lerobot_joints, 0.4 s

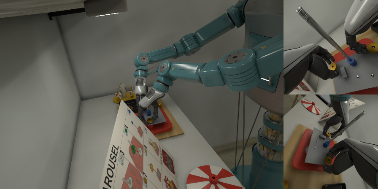R joints 62 19 -50 51 77 -66 -54, 598 -138 879, -1 -1 -100, 36 93 -1, 30, tips 15 24 124, 24 69 125, 7 70 125. L joints 73 -3 -88 58 31 -78 90, 586 -14 882, 1 -1 -100, -94 -35 0, 31, tips 15 -24 125, 24 -70 125, 6 -70 126. Torso joints 347. Base. Camera 624 678 1338, -3 -90 -44, -99 9 -13
{"right_j1.pos": 61.7, "right_j2.pos": 19.1, "right_j3.pos": -49.6, "right_j4.pos": 51.4, "right_j5.pos": 77.5, "right_j6.pos": -65.7, "right_j7.pos": -54.1, "right_grip.pos": 32, "right_thumb_x.pos": 14.6, "right_thumb_y.pos": 24.1, "right_thumb_z.pos": 124.1, "right_index_x.pos": 23.7, "right_index_y.pos": 69.3, "right_index_z.pos": 125.0, "right_middle_x.pos": 6.8, "right_middle_y.pos": 69.6, "right_middle_z.pos": 125.2, "left_j1.pos": 72.9, "left_j2.pos": -3.2, "left_j3.pos": -88.1, "left_j4.pos": 57.9, "left_j5.pos": 31.2, "left_j6.pos": -78.1, "left_j7.pos": 90.3, "left_grip.pos": 33, "left_thumb_x.pos": 15.2, "left_thumb_y.pos": -23.6, "left_thumb_z.pos": 124.9, "left_index_x.pos": 24.1, "left_index_y.pos": -69.6, "left_index_z.pos": 125.5, "left_middle_x.pos": 6.3, "left_middle_y.pos": -70.2, "left_middle_z.pos": 125.6, "t1.pos": 346.8, "forward.pos": 0.0, "left.pos": 0.0, "turn_left.pos": 0.0}

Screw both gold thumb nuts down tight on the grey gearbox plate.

{"right_j1.pos": 65.3, "right_j2.pos": 15.0, "right_j3.pos": -49.0, "right_j4.pos": 40.7, "right_j5.pos": 81.7, "right_j6.pos": -70.9, "right_j7.pos": -69.6, "right_grip.pos": 31, "right_thumb_x.pos": 14.6, "right_thumb_y.pos": 24.7, "right_thumb_z.pos": 123.8, "right_index_x.pos": 23.7, "right_index_y.pos": 68.7, "right_index_z.pos": 124.9, "right_middle_x.pos": 6.9, "right_middle_y.pos": 69.4, "right_middle_z.pos": 125.1, "left_j1.pos": 72.5, "left_j2.pos": -8.7, "left_j3.pos": -86.6, "left_j4.pos": 49.5, "left_j5.pos": 30.7, "left_j6.pos": -82.7, "left_j7.pos": 95.9, "left_grip.pos": 33, "left_thumb_x.pos": 14.9, "left_thumb_y.pos": -23.8, "left_thumb_z.pos": 124.9, "left_index_x.pos": 24.1, "left_index_y.pos": -69.7, "left_index_z.pos": 125.5, "left_middle_x.pos": 6.3, "left_middle_y.pos": -70.4, "left_middle_z.pos": 125.6, "t1.pos": 346.9, "forward.pos": 0.0, "left.pos": 0.1, "turn_left.pos": 0.0}
